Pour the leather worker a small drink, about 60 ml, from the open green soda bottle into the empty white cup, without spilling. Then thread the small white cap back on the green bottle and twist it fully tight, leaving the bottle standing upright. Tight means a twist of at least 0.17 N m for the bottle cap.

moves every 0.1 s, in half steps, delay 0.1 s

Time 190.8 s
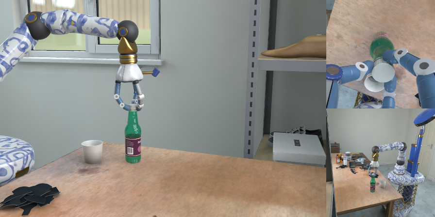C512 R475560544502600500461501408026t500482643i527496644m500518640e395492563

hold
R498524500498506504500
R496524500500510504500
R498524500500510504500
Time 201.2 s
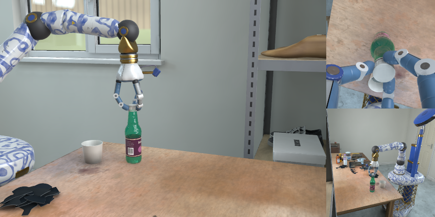C512 R476560544502600500451501413025t500483643i526498644m495518641e395493562

hold
R500528498500504504500
hold
hold
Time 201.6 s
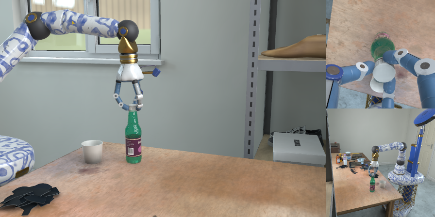C512 R476560544502600500449502414025t500483643i526497644m496518641e395492562

R498518498499474506500e506506503
R498508496498450504500e503500496
R498508496498464504500
R498510498
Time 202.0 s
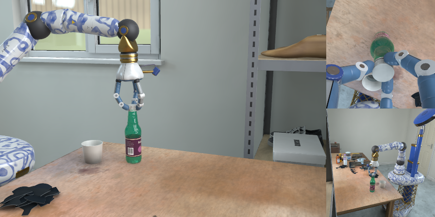C512 R475559543501600500470500405024t500482644i524501645m491516643e395492562

Ri470494487m515482489
R500512500500500502500
Rt500512495i478495491m513488492
R500510498t500504499i492498498m504495498
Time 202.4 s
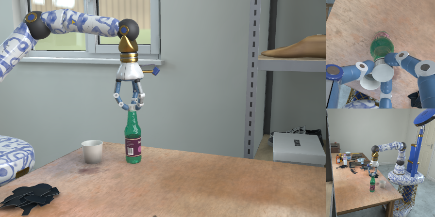C512 R475559543501600500471500404025t500482644i524501645m491516643e395492561

R502508498t500499500i500501500m499500500
Rt500499500i500501500
R502508498t500498500i500501500m498501500
R502506498t500498500i501501500m497501500
